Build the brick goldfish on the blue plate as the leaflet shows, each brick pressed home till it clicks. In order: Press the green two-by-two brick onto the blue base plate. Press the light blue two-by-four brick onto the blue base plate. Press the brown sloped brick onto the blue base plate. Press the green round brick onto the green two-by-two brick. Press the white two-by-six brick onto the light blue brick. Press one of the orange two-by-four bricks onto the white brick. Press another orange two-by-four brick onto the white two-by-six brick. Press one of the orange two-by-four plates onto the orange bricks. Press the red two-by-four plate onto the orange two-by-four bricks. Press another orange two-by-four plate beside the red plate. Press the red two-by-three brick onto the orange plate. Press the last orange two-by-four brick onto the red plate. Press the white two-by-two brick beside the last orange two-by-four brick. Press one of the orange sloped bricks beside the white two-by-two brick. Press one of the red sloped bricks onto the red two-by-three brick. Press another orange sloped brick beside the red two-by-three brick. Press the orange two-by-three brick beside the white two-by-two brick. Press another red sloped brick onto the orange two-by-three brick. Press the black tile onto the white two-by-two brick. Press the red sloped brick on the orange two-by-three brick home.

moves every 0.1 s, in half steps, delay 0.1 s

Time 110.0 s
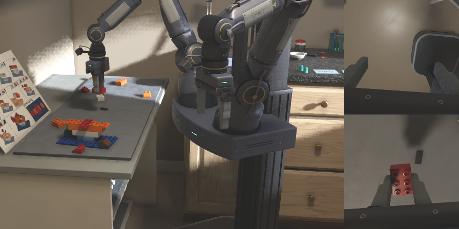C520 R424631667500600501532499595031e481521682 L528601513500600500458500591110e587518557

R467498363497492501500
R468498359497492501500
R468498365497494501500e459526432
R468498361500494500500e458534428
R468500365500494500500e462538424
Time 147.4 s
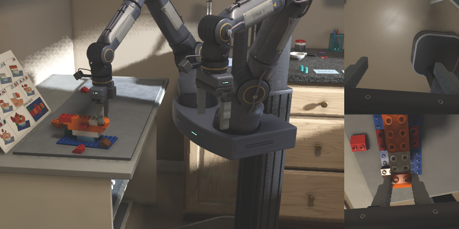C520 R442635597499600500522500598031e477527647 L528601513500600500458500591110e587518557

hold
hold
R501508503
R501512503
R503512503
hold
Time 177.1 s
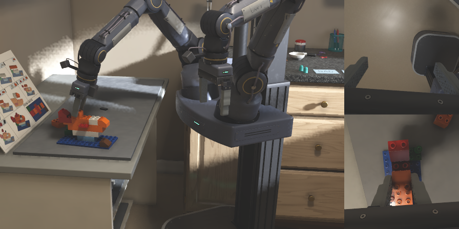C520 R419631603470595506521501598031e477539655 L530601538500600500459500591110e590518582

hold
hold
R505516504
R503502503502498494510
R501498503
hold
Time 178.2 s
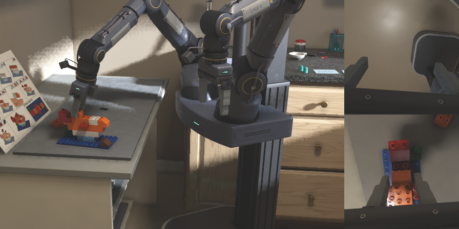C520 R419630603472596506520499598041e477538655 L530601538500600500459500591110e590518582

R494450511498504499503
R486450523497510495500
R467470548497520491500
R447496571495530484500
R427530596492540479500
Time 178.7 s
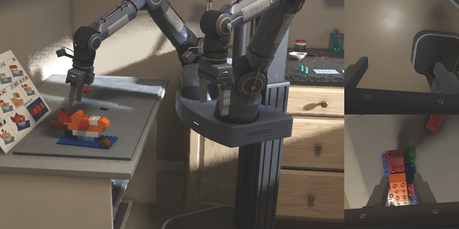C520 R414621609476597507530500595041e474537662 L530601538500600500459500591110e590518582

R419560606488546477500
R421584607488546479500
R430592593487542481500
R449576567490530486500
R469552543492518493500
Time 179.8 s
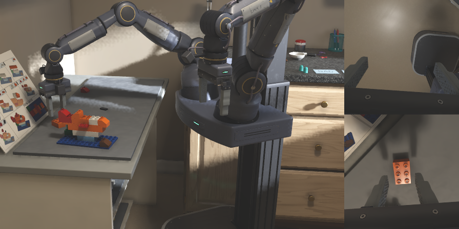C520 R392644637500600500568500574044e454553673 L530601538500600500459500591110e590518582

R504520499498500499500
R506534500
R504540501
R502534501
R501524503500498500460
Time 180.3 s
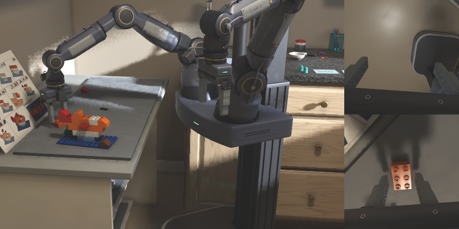C520 R392652637500600500568500574044e453557672 L530601538500600500459500591110e590518582

R501512503500498500460
R501508503500500500460
R500502500
R500500500500500500460
hold
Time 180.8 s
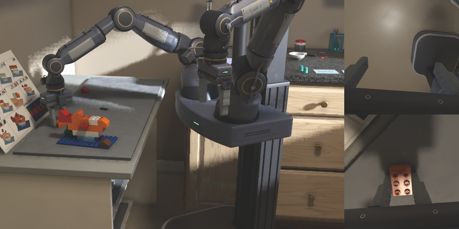C520 R392654637500600500567500574031e452558671 L530601538500600500459500591110e590518582

hold
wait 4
R511480491499496502500
R526460479499492502500
R548430457500482500500
R567408438501474498500e540444492
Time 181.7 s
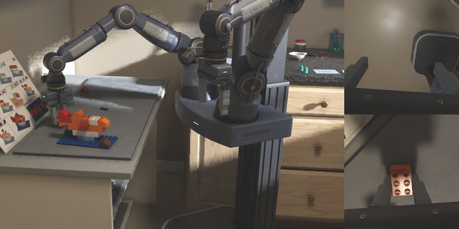C520 R395649634499600500564501577031e456552671 L530601538500600500459500591110e590518582

R582394422500468500500
R594390413500464500500
R597396410500462500500
R594410413500462500500
R582440422500466500500
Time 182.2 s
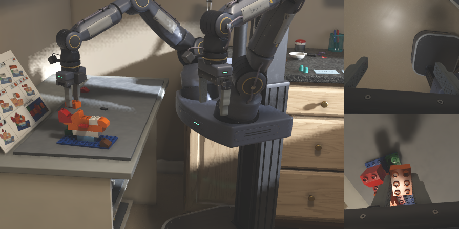C520 R417622612499600499538501593031e470538666 L530601538500600500459500591110e590518582

R567474438501474498500
R542518461501484498500
R523548480500492500500
R510558495500496500500
R504544501
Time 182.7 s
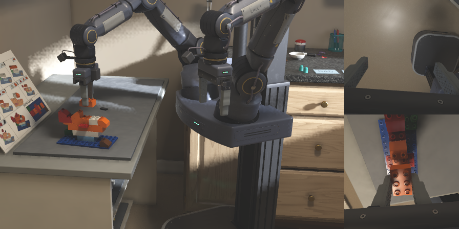C520 R430623600500600500521500598031e472539660 L530601538500600500459500591110e590518582

R501526503
hold
hold
hold
R497500503
R494504504
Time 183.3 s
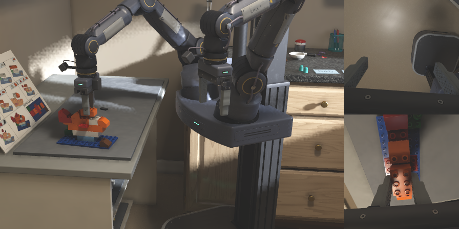C520 R430628600500600500521500598031e472540660 L530601538500600500459500591110e590518582

R496506505
R498506506
R499506504
R499508502
hold
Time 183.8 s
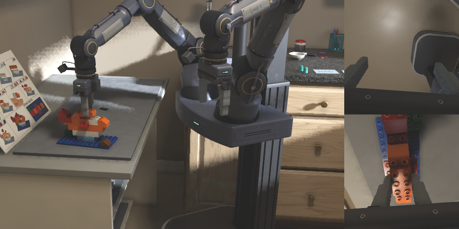C520 R429630601500600500521500598031e471541660 L530601538500600500459500591110e590518582

R501502503
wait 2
R501508503
R501514503
R503518505
R503524505
R503522505
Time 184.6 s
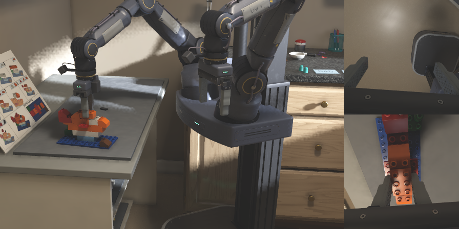C520 R429631600499600500521501598031e471541659 L530601538500600500459500591110e590518582

R501518504500500500500
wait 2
R501508504
R499500504500500500510
R499498504
hold
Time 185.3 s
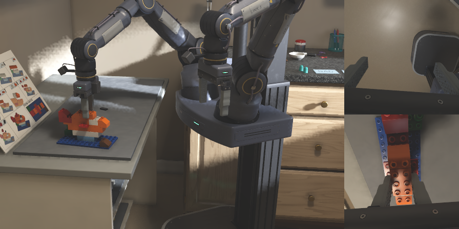C520 R429631600500600500521500598036e471541660 L530601538500600500459500591110e590518582

hold
hold
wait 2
R501484503
R501466503500500500503
R501442504
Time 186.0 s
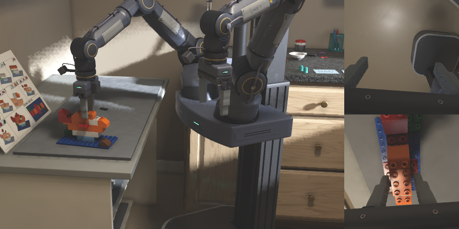C520 R429629601500600500521500598041e471540660 L530601538500600500459500591110e590518582

R499434515
R492444537
R487468565
R478488598500502500500
R475496620
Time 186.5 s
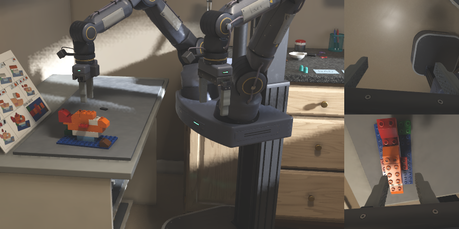C520 R427617610500600500521500598044e473533670 L530601538500600500459500591110e590518582

R470498636500504500500
R473498634
R472500636
R473500634501502498500e504486577
R470498637e505490575
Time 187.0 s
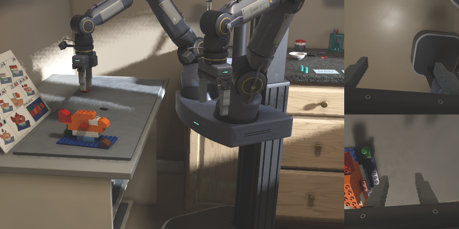C520 R419617643500600499523501597044e475526691 L530601538500600500459500591110e590518582

R470498637500504500500
R473498634
R473500634
R472500636502502501500
R470498636502504501500
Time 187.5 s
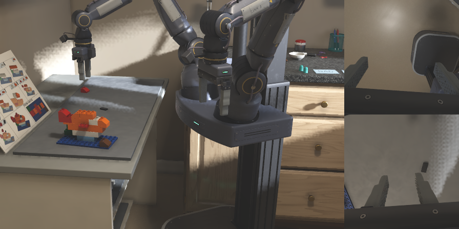C520 R412617678500600499525501597044e477525707 L530601538500600500459500591110e590518582

R471498634
R472500636500502500500
R473512634500502500500
R472526636500504500500
R472552632
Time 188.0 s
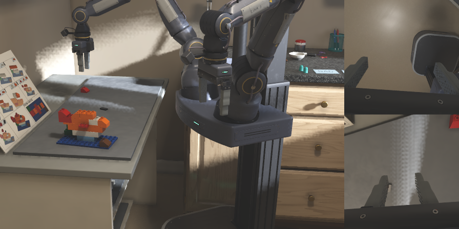C520 R404619713500600499528501596044e474529716 L530601538500600500459500591110e590518582

R472576632502502501500
R474592626502502501500
R479592611
R485570579
R490546549502502501500
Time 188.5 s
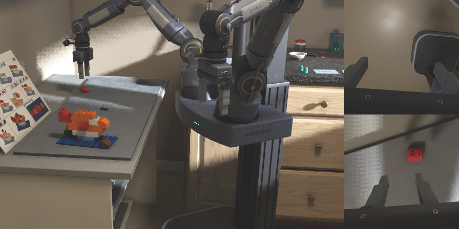C520 R397639744501600499529500596044e463544726 L530601538500600500459500591110e590518582

R495522522
hold
R503496499499500502500
R503496499
hold
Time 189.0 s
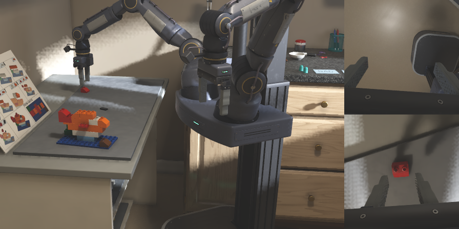C520 R396644748500600500530500595044e461546728 L530601538500600500459500591110e590518582

hold
hold
R503498499
R503498497
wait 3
R500508500
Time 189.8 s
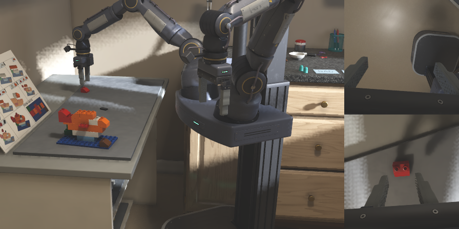C520 R396644748500600500530500595044e461546727 L530601538500600500459500591110e590518582

R500520500
R500534500502498501500
R500538500
R503536499
R502524501500500500460
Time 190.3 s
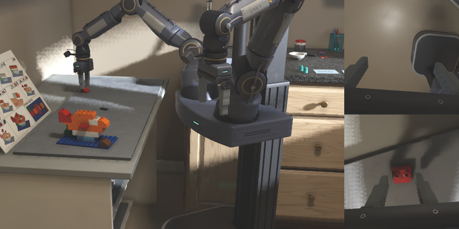C520 R396652748500600501529500596044e458550728 L530601538500600500459500591110e590518582

R502512501500500500460
R502506501499500502460
hold
R503498499500500500460
hold
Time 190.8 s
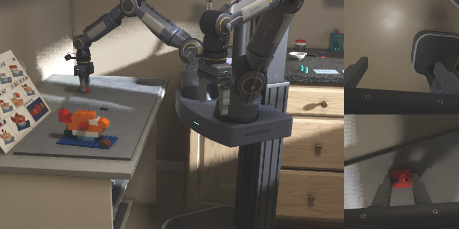C520 R396654748500600500529500596031e458551728 L530601538500600500459500591110e590518582

hold
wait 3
R504484487500492500500
R509464467500480500500
R515436433500460500500
R522416406500442500500
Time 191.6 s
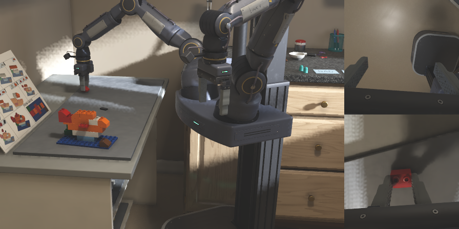C520 R397649744500600500520500598031e461545726 L530601538500600500459500591110e590518582

R526400382500426500500
R530398369498418499500
R532408363499414497500
R531426365501414498500
R528456368501416498500
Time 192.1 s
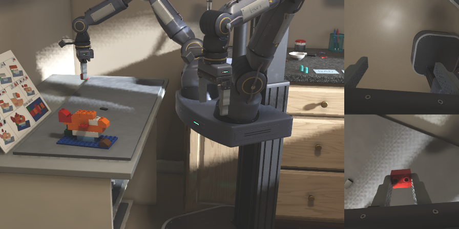C520 R404626712500600500453500588031e474530718 L530601538500600500459500591110e590518582

R530478364498414499500
R530494364498414499500
R531496367500416500500
R531498367500416500500
R530498364500416500500e473516466
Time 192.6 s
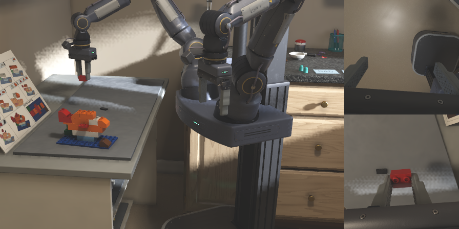C520 R411621677500600500405500531031e472529710 L530601538500600500459500591110e590518582

R529500366498416499500e469520460
R528500368498416499500e467522451
R531498365498414499500e467526441
R531498365500416500500e467530434
R530498369500416500500
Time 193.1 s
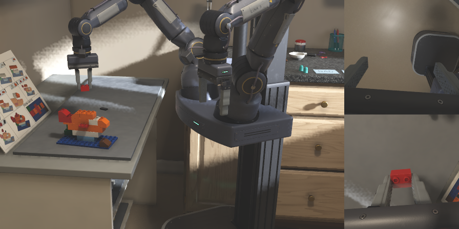C520 R418621643501600500410501457031e464535697 L530601538500600500459500591110e590518582

R529500366499416502500
R528500368497418501500
R527498378498422499500
R522498400498434499500
R519502424499450502500
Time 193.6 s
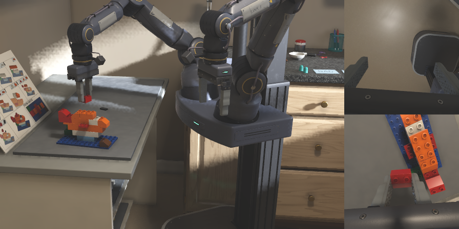C520 R425621609501600500461501408031e459545676 L530601538500600500459500591110e590518582

R510506457499472502500
R506512483500488500500
R501510498
hold
hold
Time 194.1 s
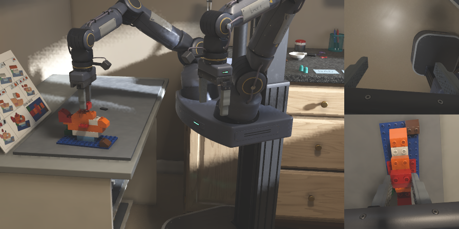C520 R427623601500600501479501402031e458549671 L530601538500600500459500591110e590518582

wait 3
R501498504
hold
R501498504
hold
hold
R501506503497498501500
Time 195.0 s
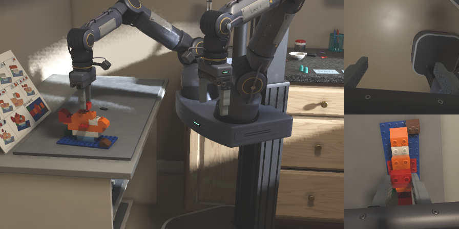C520 R427623601500600501478501402031e458548671 L530601538500600500459500591110e590518582

R502512501
R501514503499498502500
R499510502
R501506503
hold
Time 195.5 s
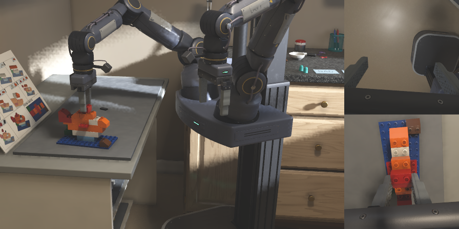C520 R427626601499600500480500402031e458549671 L530601538500600500459500591110e590518582

R501502503
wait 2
R501506503
R501512503
R503516503
R503520503
hold
R503516503
hold
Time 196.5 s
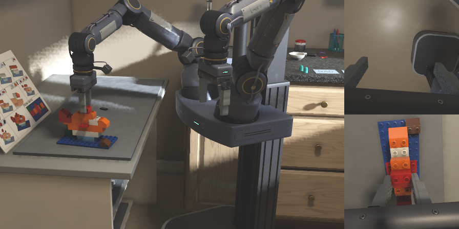C520 R427627601499600500480499402031e458549671 L530601538500600500459500591110e590518582

hold
R501508503
R501502503500500500510
R501500503
hold
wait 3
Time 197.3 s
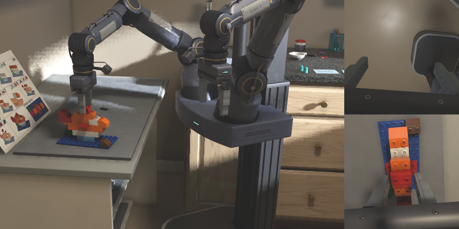C520 R427627601499600500480500402041e458549671 L530601538500600500459500591110e590518582

R501482503
R501464503
R502442507500504500503
R501432517500510500500
R500446544500526500500
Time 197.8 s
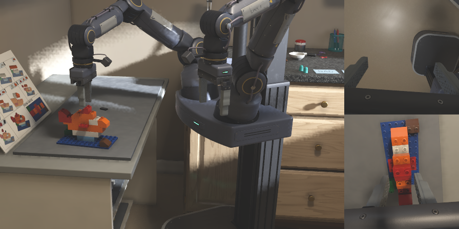C520 R427617602499600500477500403041e460545673 L530601538500600500459500591110e590518582

R501470574500544500500
R502490610500566500500
R503496633498582499500
R503498646498590499500
R503502644501590498500
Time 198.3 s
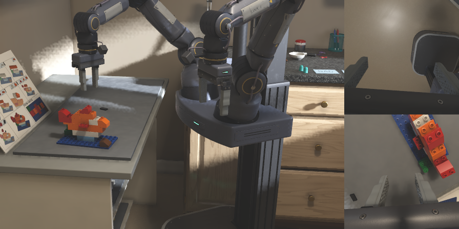C520 R427613630499600499426499433044e467532694 L530601538500600500459500591110e590518582

R504518642501590498500
R505538640501590498500
R504566642500590500500
R503588640500588500500
R503600633501584498500
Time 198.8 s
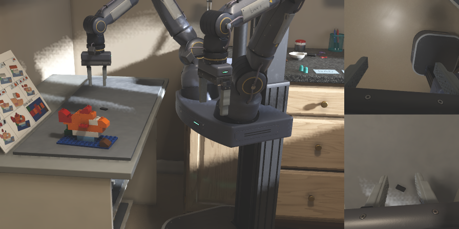C520 R428626666499600500400499507044e477525710 L530601538500600500459500591110e590518582

R503596621501576498500
R505574588500554500500
R505548554499532502500
R503520524502516501500
R501506509502506501500
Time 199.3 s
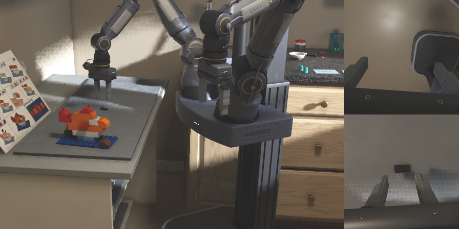C520 R428643686500600500413500549044e475528714 L530601538500600500459500591110e590518582

hold
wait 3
R500498500
R501498498
hold
hold
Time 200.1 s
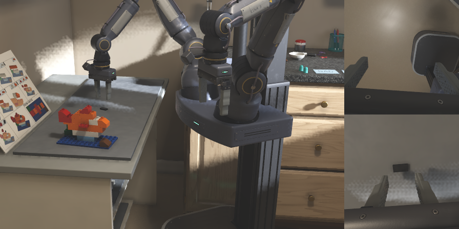C520 R428643686500600500413500549044e475528714 L530601538500600500459500591110e590518582

hold
R504512501
R504524501498500499500e484514505
R505538504
R503544503
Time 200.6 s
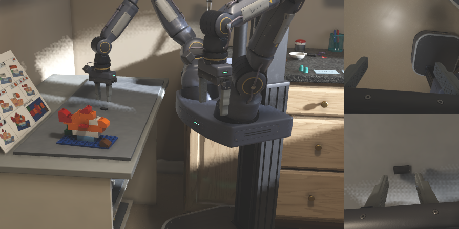C520 R428648686500600499413500549044e472530714 L530601538500600500459500591110e590518582

R504540501
R502528501500500500460
R502516501500500500460
R502506501500500500460
hold
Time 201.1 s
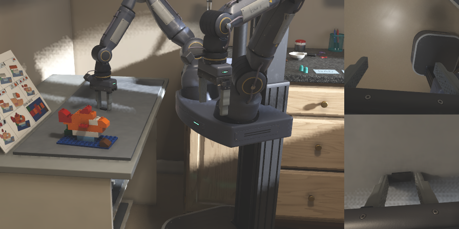C520 R429655686500600499413500549041e468533713 L530601538500600500459500591110e590518582

R502500501500500500460
hold
hold
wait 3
R502482486500506500500
R505464466500514500500
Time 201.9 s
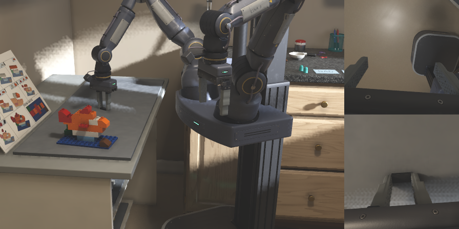C520 R429654685500600499414501550031e468533712 L530601538500600500459500591110e590518582

R508436431500528500500
R511414403500542500500
R515398377502552501500
R517398365500556500500
R519406359500558500500
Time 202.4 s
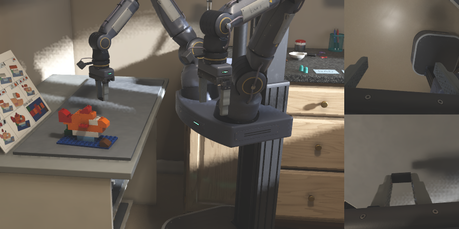C520 R431632659500600500438500578031e476525701 L530601538500600500459500591110e590518582

R519420359500558500500
R519448359500558500500
R515476364500558500500
R516494360500560500500
R517498365499558502500
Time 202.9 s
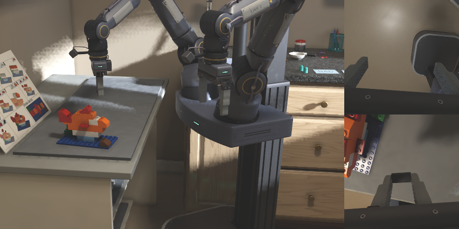C520 R436621623500600501485499599031e477527679 L530601538500600500459500591110e590518582

R515500377497552501500
R514502393497546501500
R510518425498532499500
R506532456500520500500
R501540484
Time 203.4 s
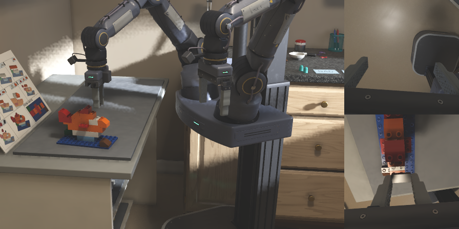C520 R439624599501600501520499598031e478535659 L530601538500600500459500591110e590518582

R501536498
R501522504497500501500
hold
hold
hold
